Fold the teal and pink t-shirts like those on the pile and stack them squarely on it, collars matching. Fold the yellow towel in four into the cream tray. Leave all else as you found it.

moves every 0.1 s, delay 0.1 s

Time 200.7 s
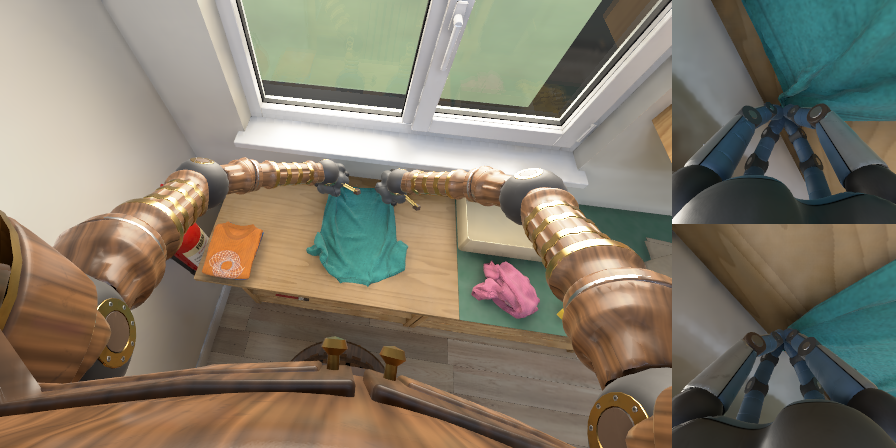C562 R559752422508587549400508501000t500492681i509500683m501511680r489499681e597619324 L502752431508587549530545416001t500511680i511498680m500491679r488498680e433629340

R500503498t500490498i506500495m499508498r494501496 L500503499t500508498i507502497m500491498r494502497
R501501498t500484499i516500497m499515500r486502499 L498501498t500513500i514501500m500483501r486501500
R501499498t500486500i519500498m499517501r484502500 L497499498t500514501i516501501m500482503r484501501
R502497498t500491501i512500500m499510501r489501502 L497498499t500508501i510500502m500489502r489500502
R503495498r496500501 L497495499t500502500m500496501r496500501
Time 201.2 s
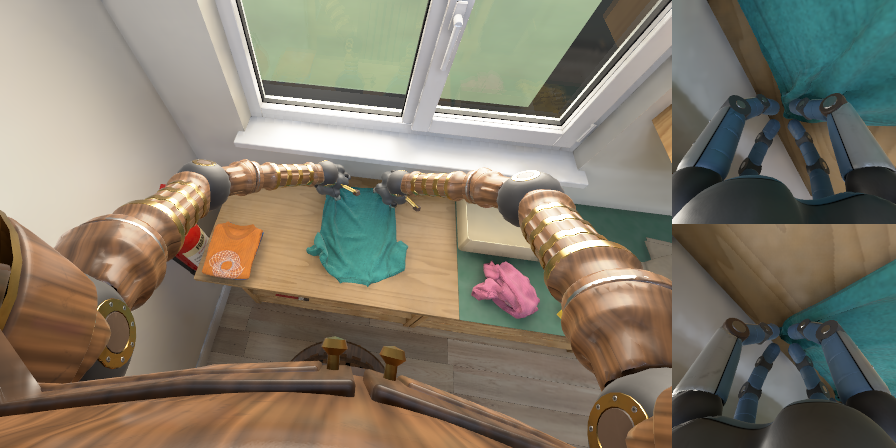C562 R560754422508587549400508501029t500476678i524500678m500525678r476500678e596620324 L502754431508587549530545416031t500526679i525500678m500476678r476500678e434630339

R503494497 L497493499t500499500
R504492497r501500500 L496492499r501500500
R505490497m500499500 L495490498i499500500
R505486494 L494486495500501501500m500501500
R505484488498500500500 L493483491499503502500e487489506
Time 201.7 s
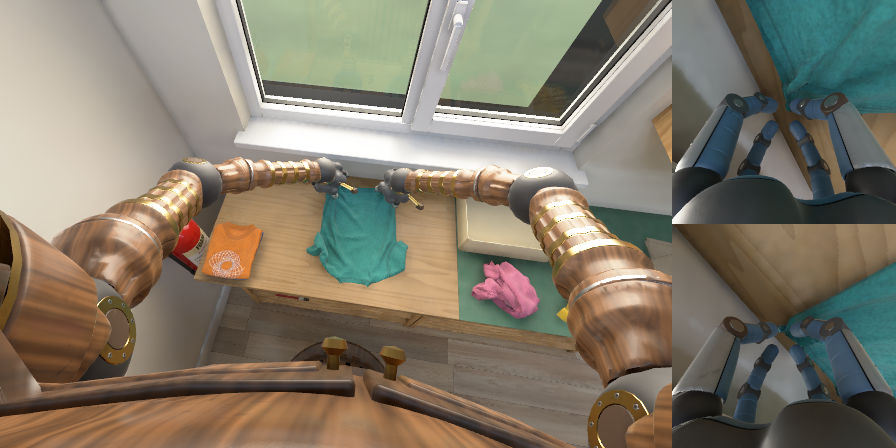C562 R562749420508587549400508501032t500474679i526500679m500526679r474500679e603616323 L499749430508587549529545416033t500526679i526500679m500474679r474500679e428628339

R506481483497500500500 L489481487498505503500e482484508
R508480479497500501500 L486480483497508505500
R511483475495501502500 L482482480495512506500
R514487471492502502500e523489494 L478486478494515506500
R515489470492502502500e524495489 L475489476493516507500
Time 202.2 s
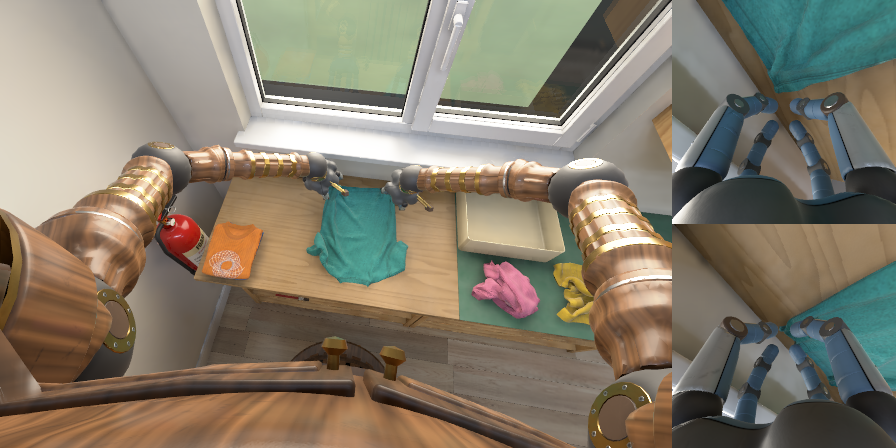C562 R567740410507590544400507501032t500474679i526500679m500525679r474500679e614609322 L492740423508590544512542410032t500526679i526500679m500474679r474500679e416620342

R515490469492502502500e523496488 L473490475492516507500
R517491468492502502500e521491491 L473491476492517507500
R517492468492502502500 L473492476493517507500
R517494469491502502500 L474494476493516507500
R516496469491502502500 L476495476492516507500e490482503
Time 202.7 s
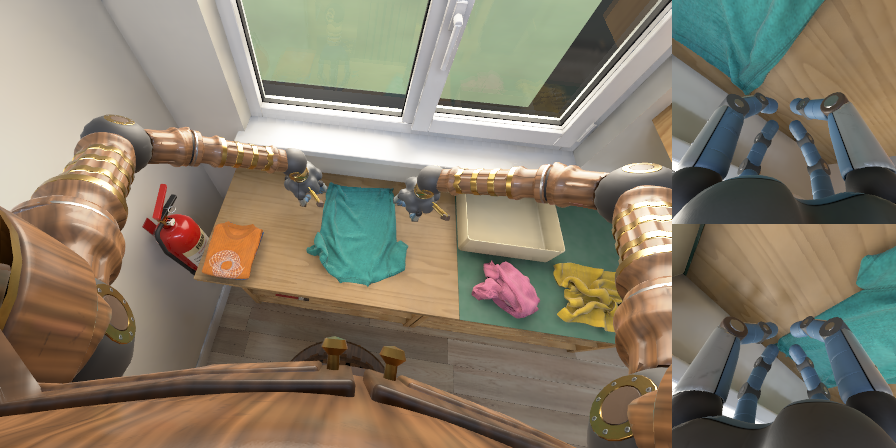C562 R576735392505596528400503505032t500474679i526500679m500525679r474500679e632603314 L476736408507596529475530408032t500526679i526500679m500474679r474500679e400603345

R514497471492502502500 L479496476492517507500e491489500
R513498472492502502500 L483497476493517507500e495492501
R512498473493502502500 L486498477494517506500e492498496
R510499474494502501500 L489499478495518504500e492502495
R509499474495502501500 L491500478496518503500
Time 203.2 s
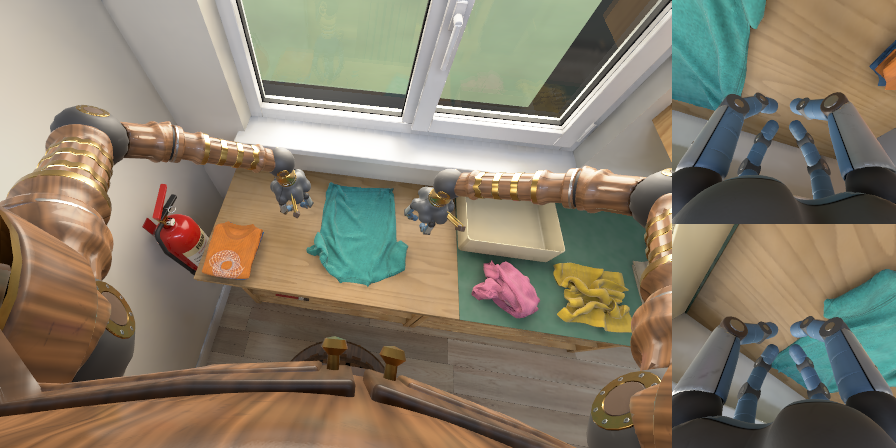C562 R583735376502599516400501508032t500474679i526500679m500525679r474500679e640599308 L467735395504599516444515419032t500526679i525500679m500474679r474500679e393600343

R508499476496502501500 L491499479496518503500e494499497
R508500476496502501500 L492499479496518502500e492505493
R508500476496502500500e509505488 L492500479497518502500e493502494
R508499477496502500500e510511482 L493499479497519502500e493504494
R507500478496502501500e509509484 L493499480496519502500e494504495
